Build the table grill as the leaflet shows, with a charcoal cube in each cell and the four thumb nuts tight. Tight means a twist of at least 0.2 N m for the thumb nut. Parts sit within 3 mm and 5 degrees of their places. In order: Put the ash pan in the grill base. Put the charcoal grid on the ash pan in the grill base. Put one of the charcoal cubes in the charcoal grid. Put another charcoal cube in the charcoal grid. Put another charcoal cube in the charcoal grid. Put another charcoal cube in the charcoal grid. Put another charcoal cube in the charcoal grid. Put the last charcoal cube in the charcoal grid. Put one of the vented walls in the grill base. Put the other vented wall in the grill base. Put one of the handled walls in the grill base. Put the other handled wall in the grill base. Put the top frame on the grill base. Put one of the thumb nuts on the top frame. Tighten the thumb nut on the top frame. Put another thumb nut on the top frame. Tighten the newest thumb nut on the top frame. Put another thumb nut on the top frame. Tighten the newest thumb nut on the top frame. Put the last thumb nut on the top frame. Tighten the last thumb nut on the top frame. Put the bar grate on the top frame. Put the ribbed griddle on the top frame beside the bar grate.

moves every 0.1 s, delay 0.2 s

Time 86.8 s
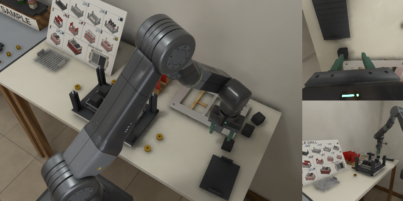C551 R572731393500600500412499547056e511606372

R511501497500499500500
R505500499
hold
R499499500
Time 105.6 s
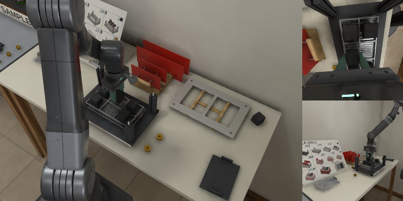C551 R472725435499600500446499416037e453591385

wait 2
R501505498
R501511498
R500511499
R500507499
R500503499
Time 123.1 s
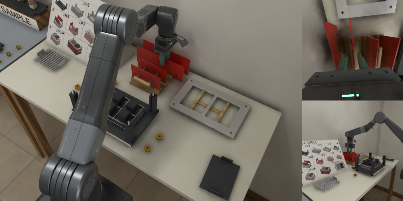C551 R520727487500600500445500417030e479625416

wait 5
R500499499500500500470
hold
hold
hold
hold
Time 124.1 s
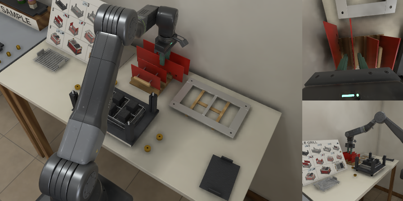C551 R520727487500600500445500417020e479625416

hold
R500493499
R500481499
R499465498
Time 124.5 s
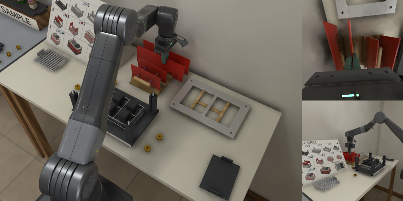C551 R520727487500600500445500417003e479625416

R498451497
R493447490
R486449481501500501500
R479456472
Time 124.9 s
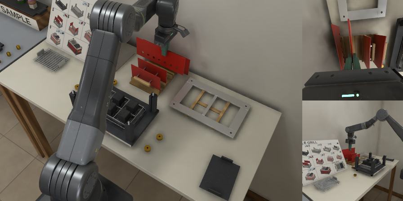C551 R519712486500600500445500417003e477619412

R474463465501500502500
R470471461501500502500
R468476459501500502500
R468478457501499502500
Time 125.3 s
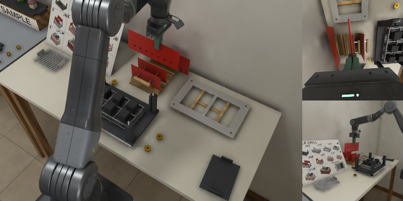C551 R508694472498600501445500417003e469600395

R468479457501499502500
R468480459501500502500
R470481461501500502500
R475488467501500502500
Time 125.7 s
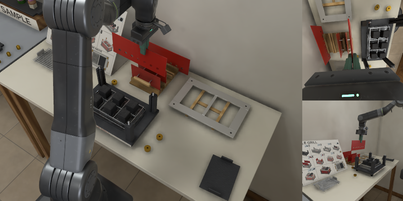C551 R494685454496600503445500416003e461587376

R481499474501500502500
R488507483
R494509492
R498507497
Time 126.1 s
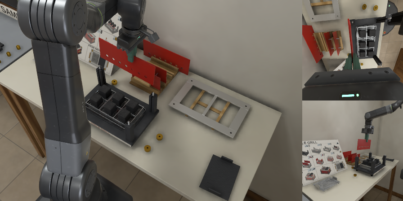C551 R485685442494600504445500416003e457582365

hold
R500499499
hold
hold
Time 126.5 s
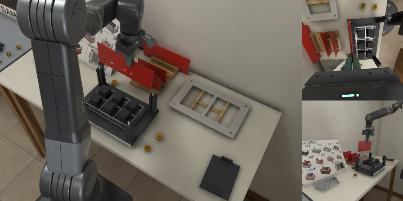C551 R485687442494600504445500416003e457582366

R500497499501500501500
hold
hold
hold
hold
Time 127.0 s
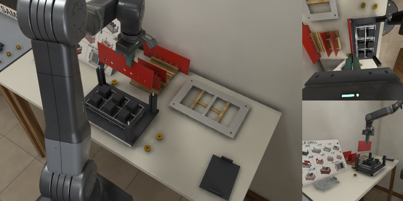C551 R485687442494600504445500416003e457582366

hold
R500505498
R500511498
R500513498
R499511499
R499509499
R500506499
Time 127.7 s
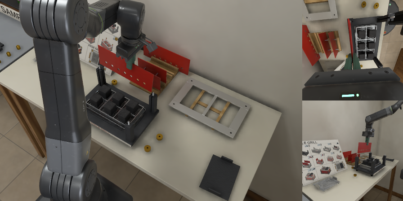C551 R485693442494600504445500416003e458583368

R502503497
R503501496500500500500
R500501498499500498500
R498502500499500497500
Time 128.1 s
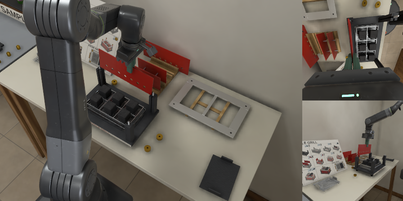C551 R486696442494600504445500416003e458584370

R497505500498500497500
R497505500498500497500
R497503500
hold
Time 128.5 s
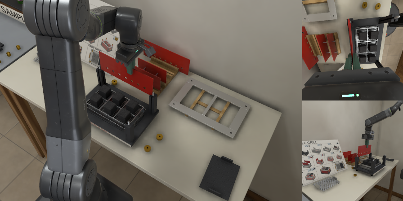C551 R485698442499600501445500416003e457585373

hold
hold
R500506499
R500516499
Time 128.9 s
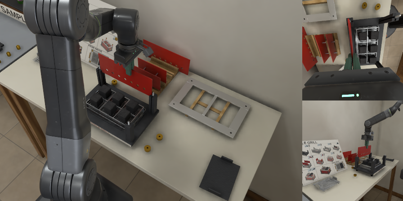C551 R484699442500600500446500416003e457585373

R500521499
R500521499
R499522498
R499522498
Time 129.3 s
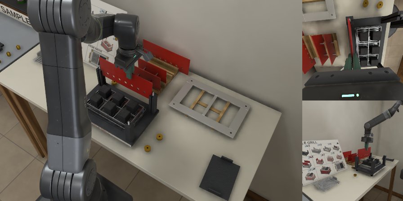C551 R484707442500600500446500416003e458588378

R499520499
R500517499
R500512499
R500507499
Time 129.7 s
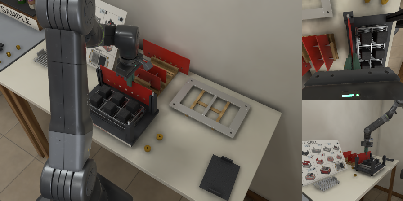C551 R484717442500600500445500416003e459591385

R500502499
hold
hold
hold
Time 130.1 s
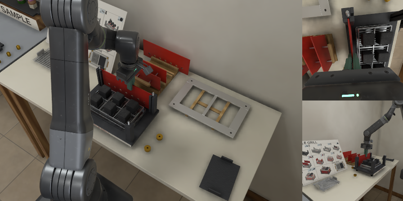C551 R484721442500600500446500416003e459592386

R499499499500500500527
hold
hold
hold
hold
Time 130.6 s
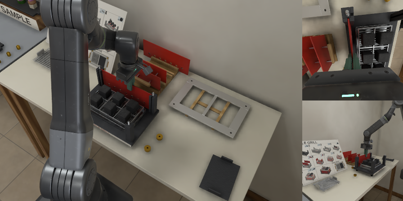C551 R484721442500600500446500416003e459592387

hold
hold
hold
R500493498
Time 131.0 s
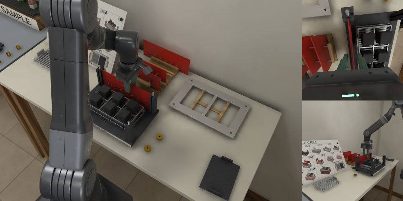C551 R484721442500600500446500416030e459592387

R500483498
R503472502
R508465509
R516471520
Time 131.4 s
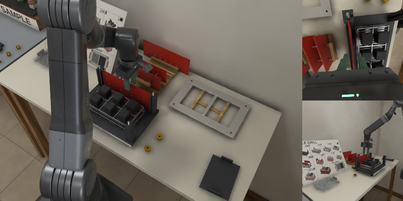C551 R485714443500600500446500416030e458590382

R525488532501500499500
R531502541
R532506543
R532506542501500499500
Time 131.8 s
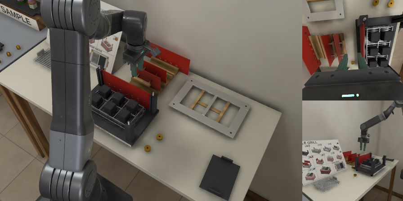C551 R494707456500600501446501416030e463594388

R532505541502500499500
R532505541
R532506541502501499500
R530506539
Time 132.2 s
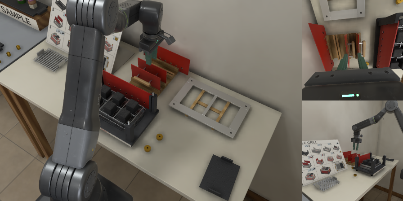C551 R509710475501600502446502416030e470606402

R528504536
R524503531501500499500
R520503525
R515502518502500499500
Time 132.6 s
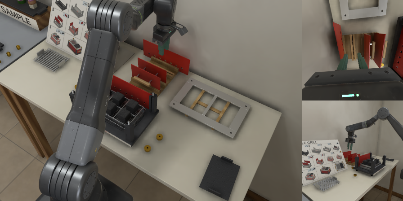C551 R521713491502600503445504417030e477621413

R510501512
R505500507
R502500502
hold
